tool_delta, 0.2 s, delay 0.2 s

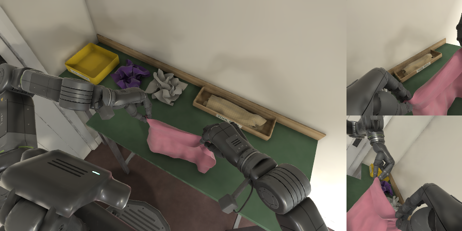R 110 505 230, -24 89 40, -45 -46 76, 0, tips 15 37 125, 24 49 125, 8 51 127, -10 43 56, -22 42 51. L -63 550 331, 38 91 -15, -69 17 -71, 0, tips 15 -38 125, 24 -50 126, 8 -49 126, -10 -43 56, -22 -42 51. Base. Camera 775, 3 85 52, 100 -4 0

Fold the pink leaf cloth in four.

R476493531505500500500t501517494i498494498m498491496r500499500l500500500 L485482534497496497501t501483494i497507498m497508495r500500500l501501500 B500500500
